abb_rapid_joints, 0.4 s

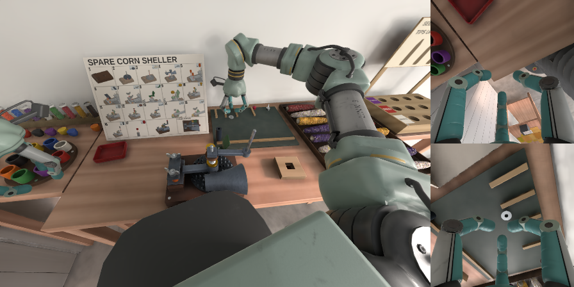R joints 105 41 -103 76 -113 108 -108, 581 -307 52, 0 0 -100, 29 -96 0, 23, tips 0 -22 132, 16 9 132, -16 9 132. L joints 123 55 -100 118 -106 118 -83, 395 267 148, 1 0 -100, -27 -96 -1, 45, tips 0 30 146, 27 -15 147, -26 -16 146. Torso joints 194. Base. Head -22 47. Camera 99 -30 430, 63 -26 -73, -37 -93 0
T_ROB_R: MoveAbsJ [104.8,41.1,-103.4,75.5,-113.1,108.0,-108.4], vmax, fine, tool0;
T_ROB_R: g_MoveTo 23.4;
T_ROB_R: Set_thumb [0.0,-21.9,132.0];
T_ROB_R: Set_index [16.1,9.2,131.9];
T_ROB_R: Set_middle [-16.3,9.3,131.9];
T_ROB_L: MoveAbsJ [123.3,54.8,-100.3,118.2,-105.9,118.4,-82.7], vmax, fine, tool0;
T_ROB_L: g_MoveTo 44.9;
T_ROB_L: Set_thumb [0.0,30.4,146.4];
T_ROB_L: Set_index [26.7,-15.2,146.9];
T_ROB_L: Set_middle [-25.9,-15.6,146.1];
Set_torso [194.4];
Set_base [0.0,0.0,0.0];
Set_head [-22.0,47.1];

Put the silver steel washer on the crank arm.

T_ROB_R: MoveAbsJ [104.4,40.7,-103.5,74.3,-113.0,107.8,-109.1], vmax, fine, tool0;
T_ROB_R: g_MoveTo 31.5;
T_ROB_R: Set_thumb [0.0,-25.0,132.7];
T_ROB_R: Set_index [21.8,13.1,132.8];
T_ROB_R: Set_middle [-22.0,13.1,132.7];
T_ROB_L: g_MoveTo 45.0;
T_ROB_L: Set_thumb [0.0,30.7,146.4];
T_ROB_L: Set_index [26.8,-15.4,146.9];
T_ROB_L: Set_middle [-26.1,-16.1,146.2];
Set_base [0.1,-0.1,0.0];
